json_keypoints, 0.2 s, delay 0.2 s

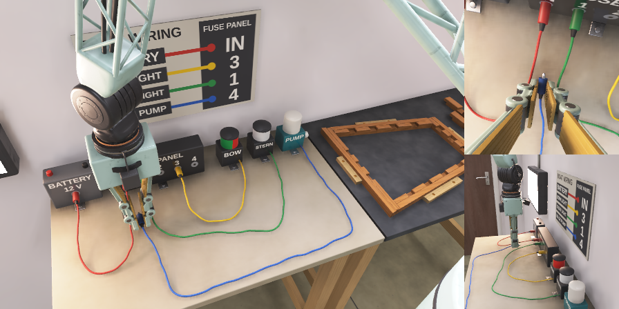R 512 -527 44, 0 0 -100, -100 -3 0, 13. Camera 504 5 735, -27 -66 -70, -93 36 2
{"arm": {"points": [512.0, -527.1, 164.4, 528.9, -526.9, 44.5, 495.9, -528.0, 44.4]}}

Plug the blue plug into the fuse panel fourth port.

{"arm": {"points": [456.6, -550.6, 202.2, 467.1, -550.4, 82.3, 447.1, -550.7, 82.2]}}
